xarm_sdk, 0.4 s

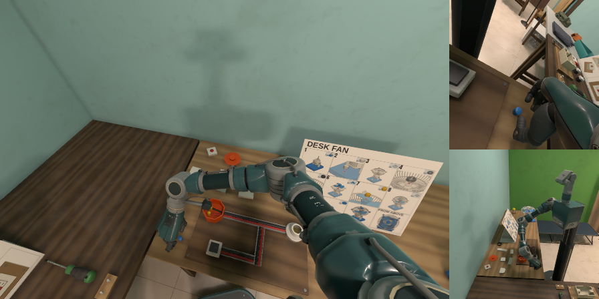R 350 112 22, 0 0 -100, -83 56 0, 17, tips 17 24 107, 17 69 108, 6 43 74, -10 40 66, -21 39 59. Base. Camera 131 -16 723, 65 -12 -75, -19 -98 0
arm.set_servo_cartesian([350.2, 111.9, 22.4, 179.9, -0.1, -123.8])
arm.set_gripper_position(153)
arm.move_thumb(17.0, 24.1, 106.7)
arm.move_index(16.9, 69.4, 108.1)
arm.move_middle(6.4, 43.5, 73.7)
arm.move_ring(-9.7, 39.9, 65.5)
arm.move_little(-21.3, 39.3, 59.5)
base.move(0.0, 0.0, 0.0)

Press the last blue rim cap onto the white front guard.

arm.set_servo_cartesian([348.6, 109.7, -8.6, 179.9, 0.0, -123.8])
arm.move_thumb(17.0, 24.5, 106.8)
arm.move_index(16.9, 69.0, 108.1)
arm.move_middle(6.4, 43.5, 73.8)
arm.move_ring(-9.8, 39.9, 65.3)
arm.move_little(-20.9, 39.6, 58.6)
